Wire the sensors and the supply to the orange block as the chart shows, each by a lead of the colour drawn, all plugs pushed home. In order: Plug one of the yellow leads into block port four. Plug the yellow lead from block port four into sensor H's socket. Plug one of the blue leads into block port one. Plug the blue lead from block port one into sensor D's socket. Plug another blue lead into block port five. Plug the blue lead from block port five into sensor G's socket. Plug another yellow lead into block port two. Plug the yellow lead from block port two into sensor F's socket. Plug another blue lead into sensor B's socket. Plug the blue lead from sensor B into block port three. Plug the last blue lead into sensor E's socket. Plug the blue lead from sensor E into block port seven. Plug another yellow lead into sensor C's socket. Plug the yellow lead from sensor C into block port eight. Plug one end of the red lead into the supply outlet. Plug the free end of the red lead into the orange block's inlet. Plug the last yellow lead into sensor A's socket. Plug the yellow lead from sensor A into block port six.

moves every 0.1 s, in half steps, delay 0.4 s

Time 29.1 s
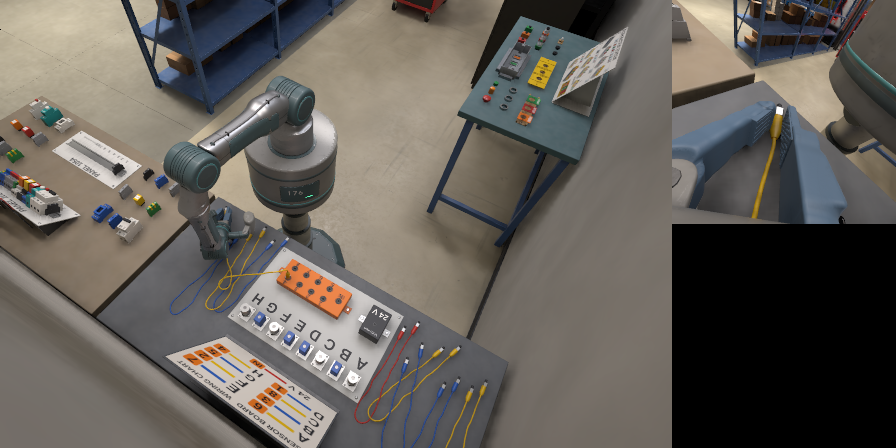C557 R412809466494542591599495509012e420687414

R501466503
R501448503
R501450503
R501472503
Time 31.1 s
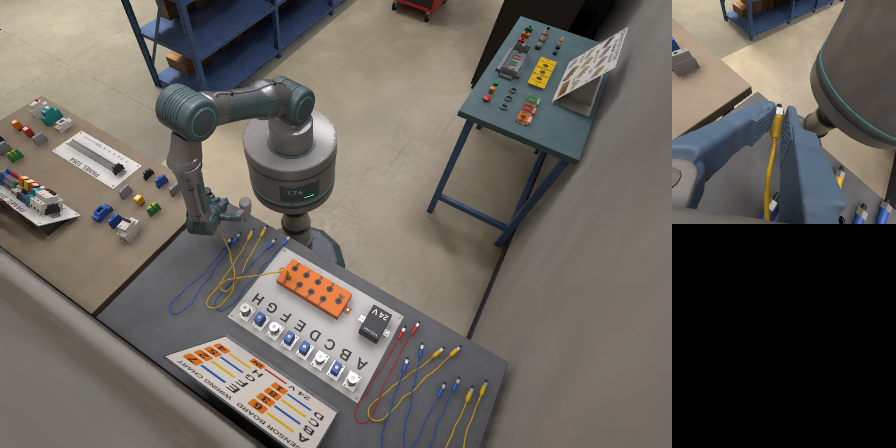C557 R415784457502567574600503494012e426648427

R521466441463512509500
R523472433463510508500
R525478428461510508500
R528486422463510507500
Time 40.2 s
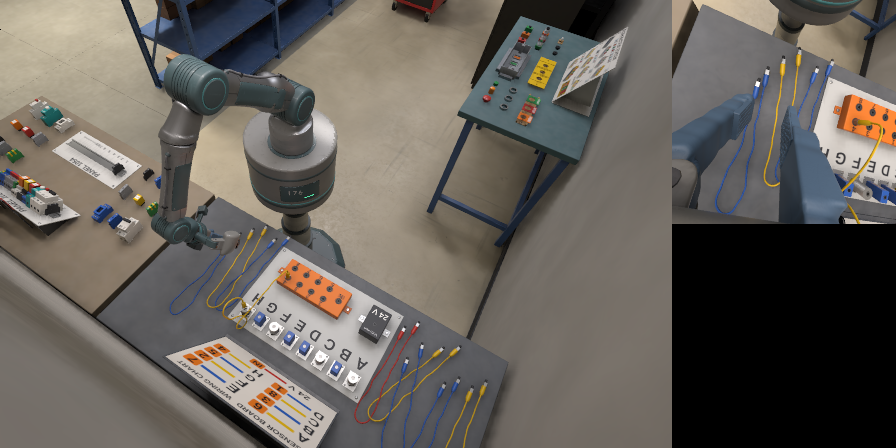C557 R422777413531585543588492453037e430642429

R495536523533486487500
R496536520534486487500
R497536519534486489500
R497540517533486491500
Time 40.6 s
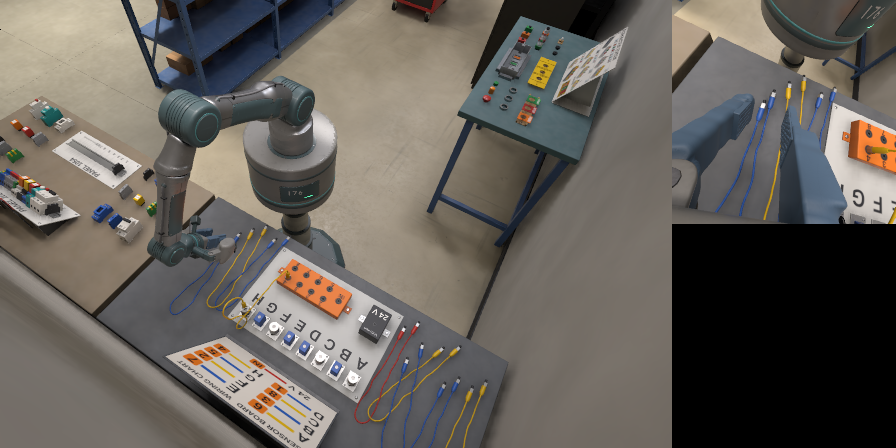C557 R420783418535568565591493458037e425659420

R496544515523490494500
R497542510512496497500
R498526508
hold
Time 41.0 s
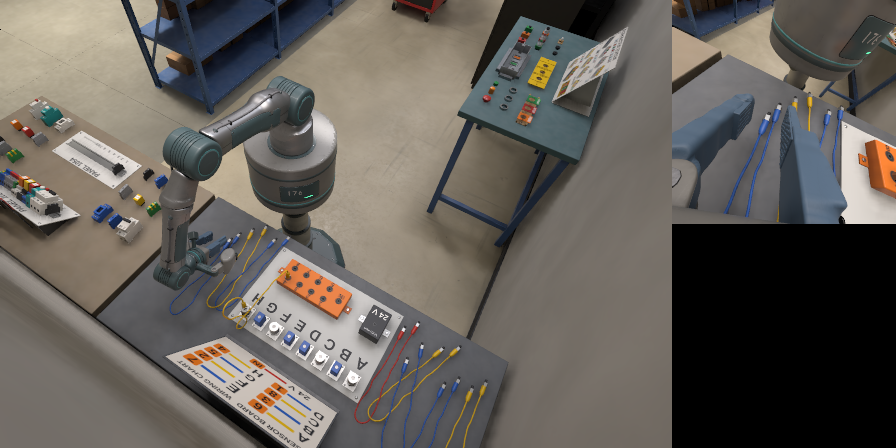C557 R419792422533547582594494466037e424681413

hold
hold
R504506514506508506483
R507514528512516512500
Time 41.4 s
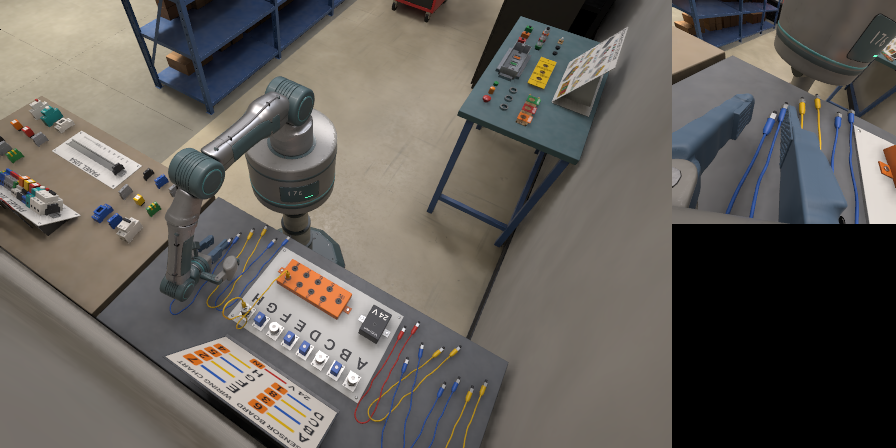C557 R418798423532542585594495467037e423690411

R507520535514518514500
R505518533514518514500
R505520522
R503524511502504504500
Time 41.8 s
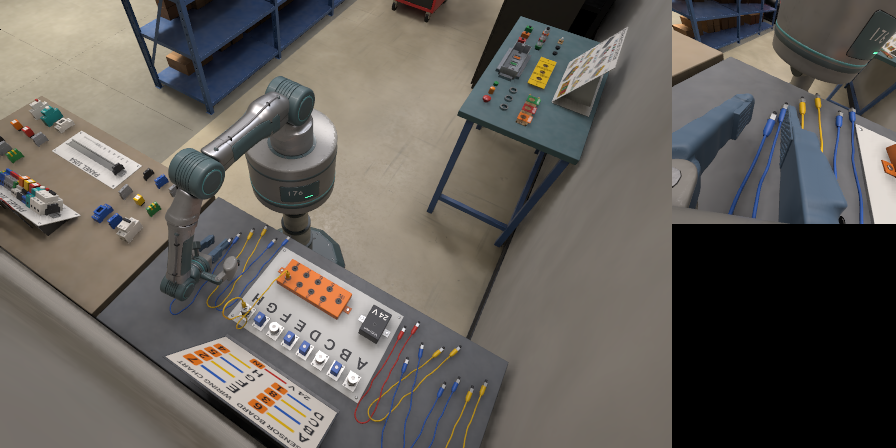C557 R419799425535539585593500462028e422692412

R501524503
R501522503
R501518503500500500500
R501518503
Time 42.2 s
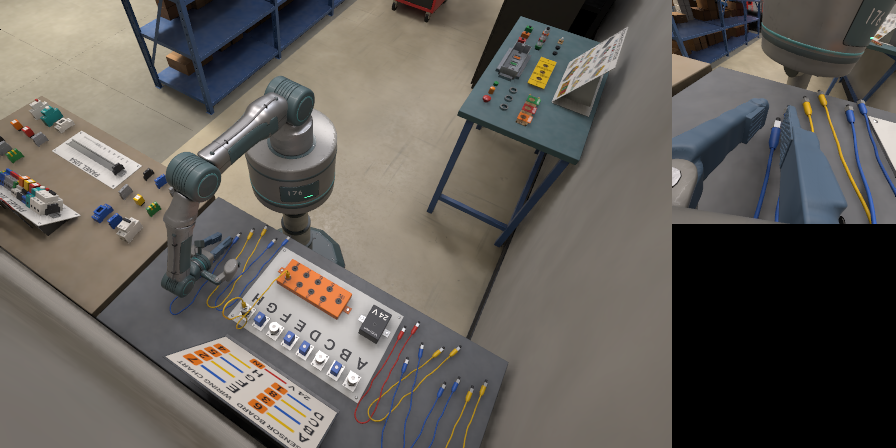C557 R420804429539536585589508455020e419697413

R501520504
R501510504
R501506503
R501504503499500502479
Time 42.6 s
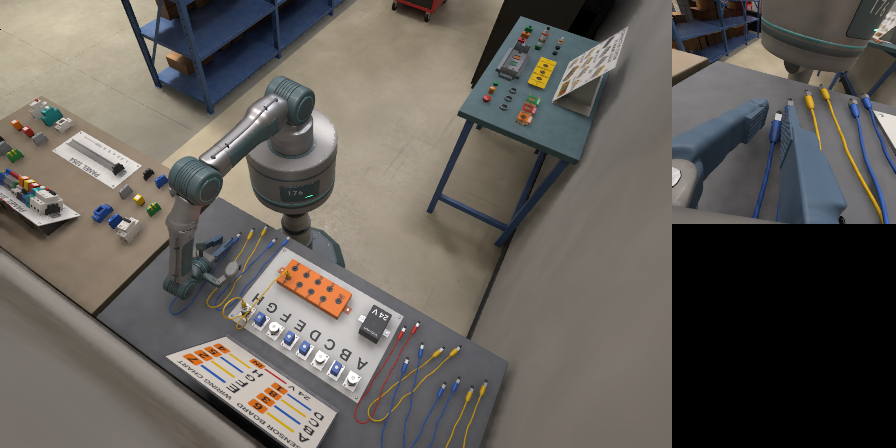C557 R420808429539536585589509455020e419702413

hold
hold
hold
hold
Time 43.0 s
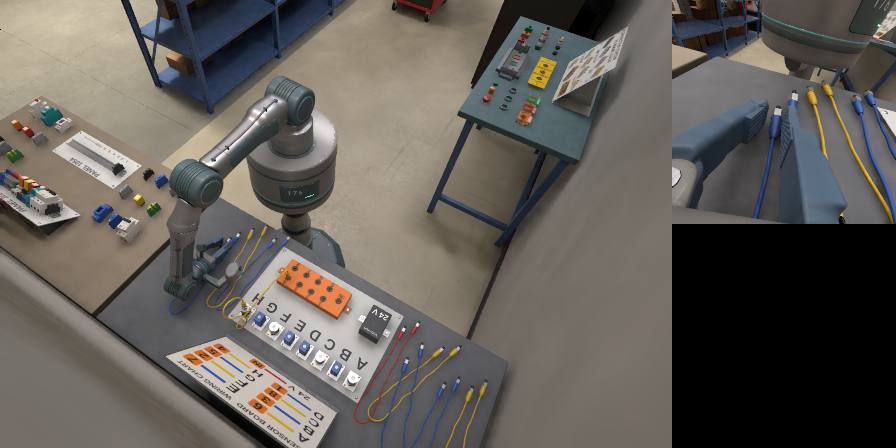C557 R420809429540535585589509455020e419703413

hold
R501498503
R501488503497500501500
R501470503
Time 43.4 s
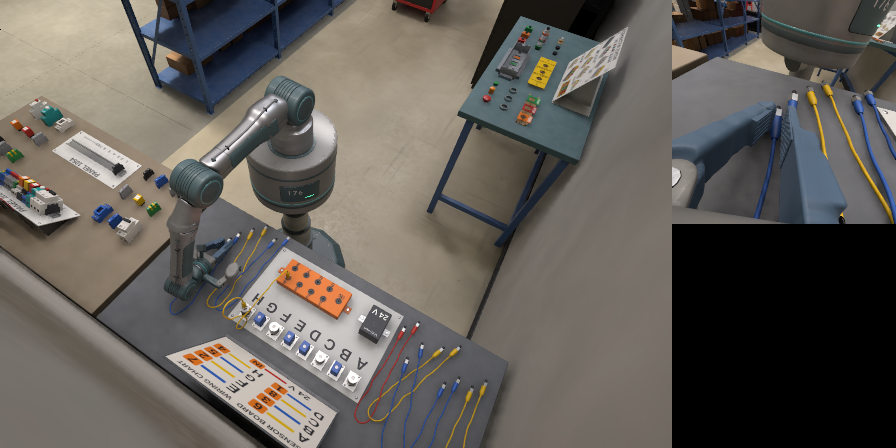C557 R420809429540535585589509455011e419703413

R501448503
R501450503
R501472503
hold
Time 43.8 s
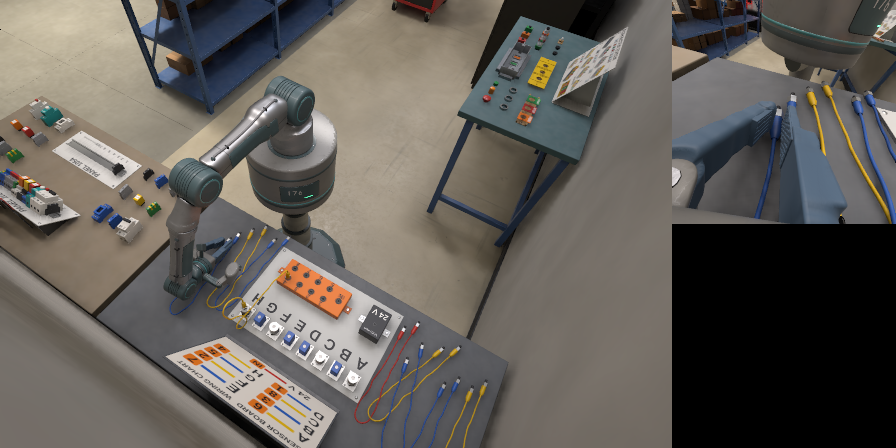C557 R420807429539536585589509455011e419700413

R501498503
hold
hold
hold
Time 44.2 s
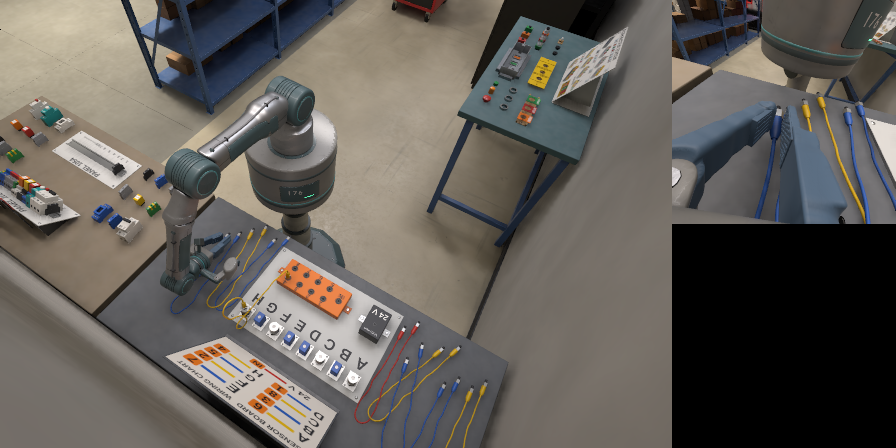C557 R419801429539536584589509455011e419694414

hold
R510474497497500501500
R518452492493500501500
R524438488481508503500
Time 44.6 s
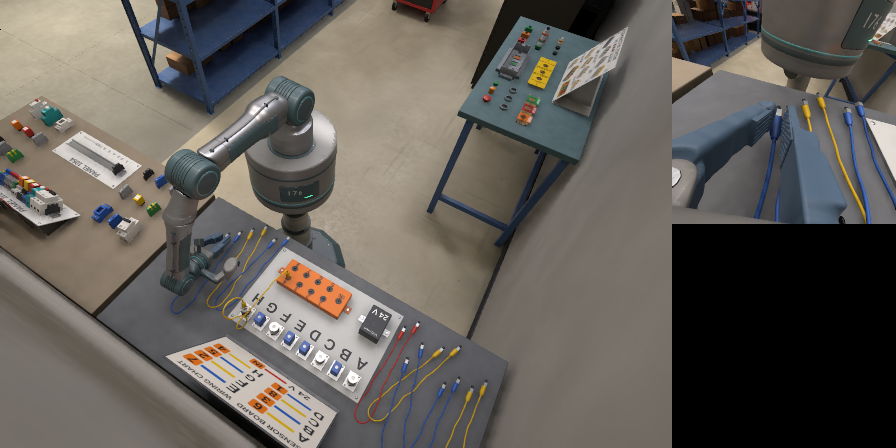C557 R419801430539536584589509455011e419694414

R527438488473516503500
R529438485468520506500
R533440482467520506500
R538442477466520509500
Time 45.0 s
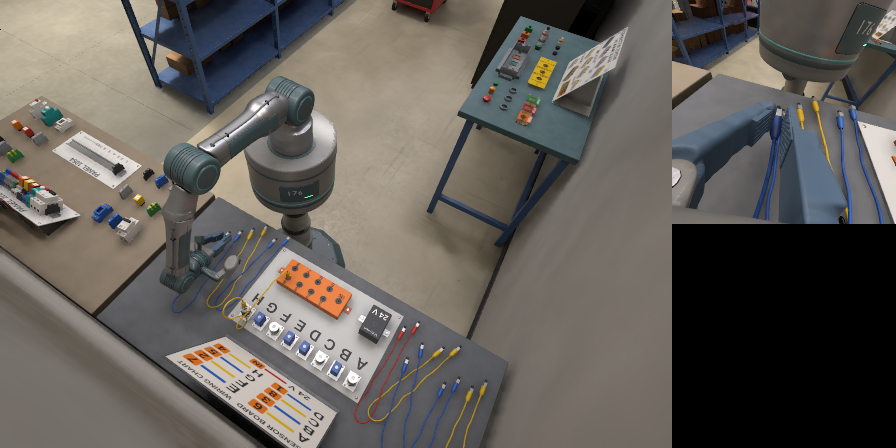C557 R422793428540542582588507453011e421683414

R544444473465518510500
R554448470466516511500
R561454466465514512500
R571464459465512512500
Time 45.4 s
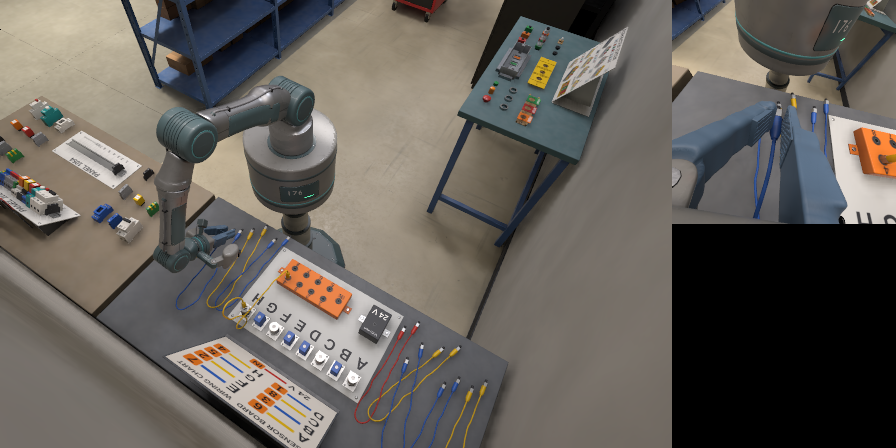C557 R429782424547561564581499441011e424659421

R578472455464510514500
R588482451465508516500
R593490448465506516500
R597496447463502517500
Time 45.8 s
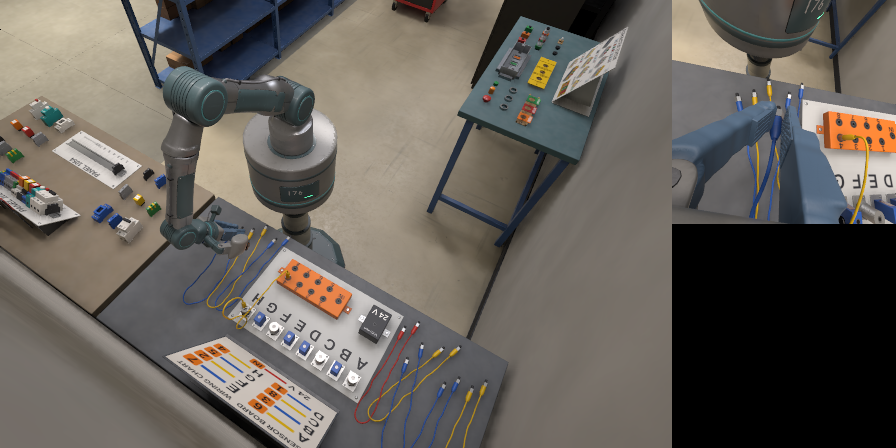C557 R441773416546578542575490435011e434639429

R596498445465500519500
R597498447464498519500
R596498446464498519500
R595498448465496520500
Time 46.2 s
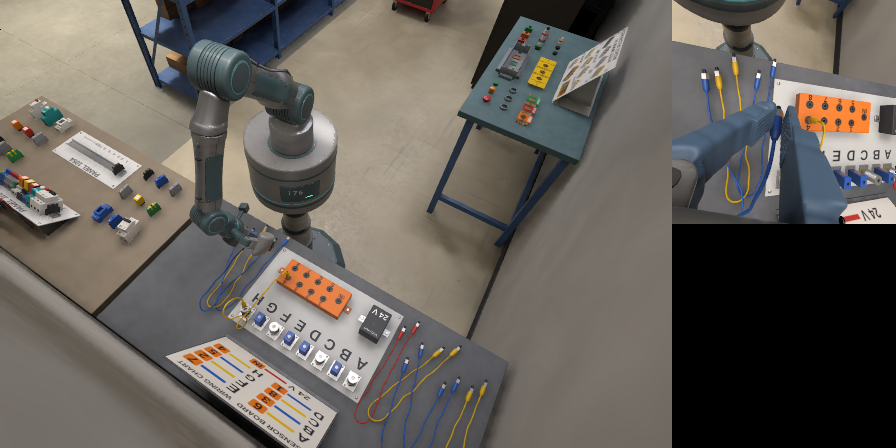C557 R459771406537591520574484435011e450627433

R594498447466496522500
R597498448466494521500
R595500448466494521500
R587508451469496519500
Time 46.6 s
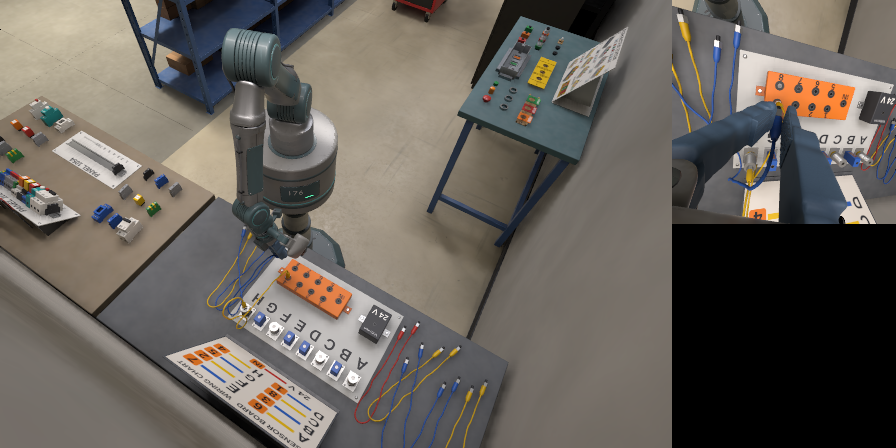C557 R478771394523597498578480441011e468621436

R580518454474496518500
R569532459479498519500
R553548469483500522500
R536562479486504524500
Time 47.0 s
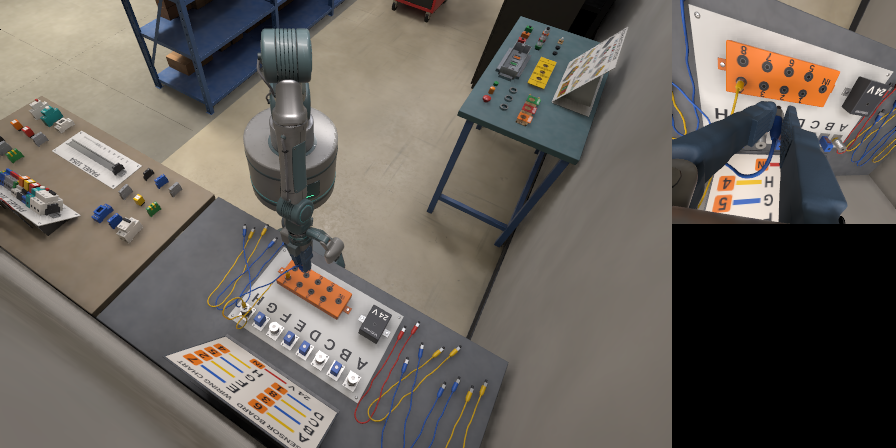C557 R497772384508597477583481448011e485622436

R524570486488504523500
R515566493492502519500
R508554498
R504534500499500503500
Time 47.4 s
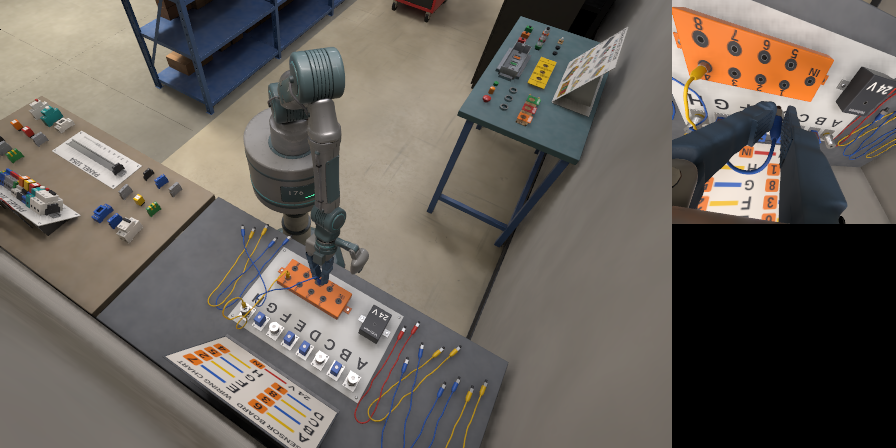C557 R508782377493593465585488449011e501631429

hold
hold
hold
hold
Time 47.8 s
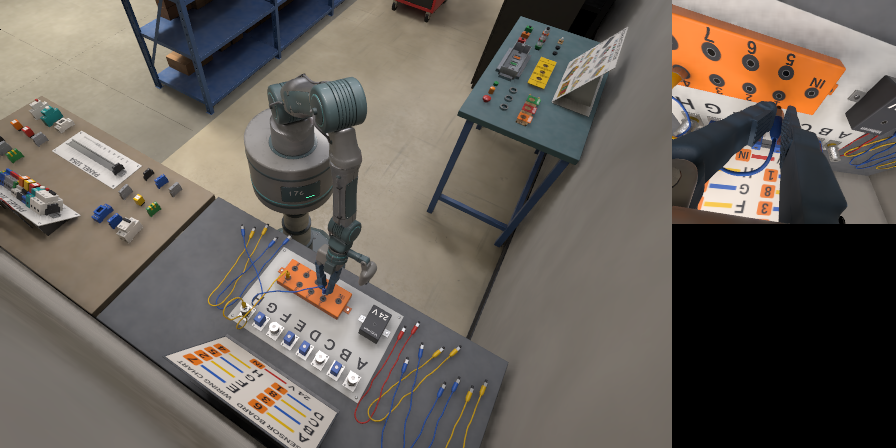C557 R510794376484591462586494449011e510642423

R497500502
R496500500
hold
R497498502
hold
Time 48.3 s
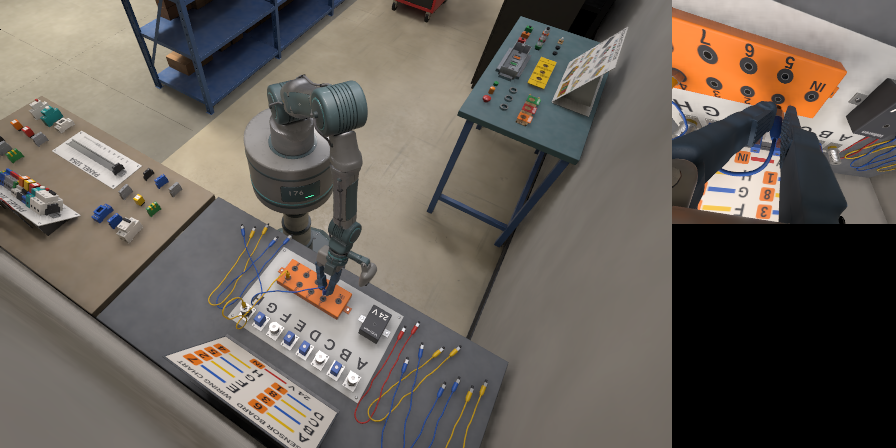C557 R510794376484591463586494449011e510643423

hold
hold
hold
R497510502501500502500
